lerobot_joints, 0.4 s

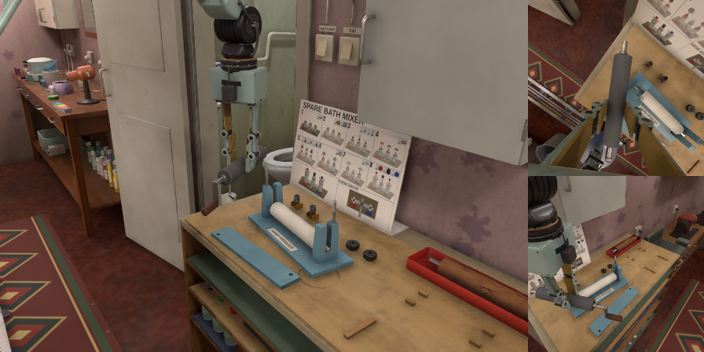R joints -18 36 100 0 43 -9, 768 239 194, 0 1 -100, 44 -90 -1, 41. Torso joints 164. Base. Camera 151 -632 591, 58 72 -38, 78 -62 0
{"j1.pos": -17.8, "j2.pos": 36.0, "j3.pos": 100.5, "j4.pos": 0.5, "j5.pos": 43.5, "j6.pos": -8.8, "grip.pos": 23, "t1.pos": 164.3, "forward.pos": 0.0, "left.pos": 0.0, "turn_left.pos": 0.0}

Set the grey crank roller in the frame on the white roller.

{"j1.pos": -13.9, "j2.pos": 33.8, "j3.pos": 99.6, "j4.pos": 0.2, "j5.pos": 46.3, "j6.pos": -29.5, "grip.pos": 18, "t1.pos": 164.4, "forward.pos": 0.1, "left.pos": 0.2, "turn_left.pos": 0.0}
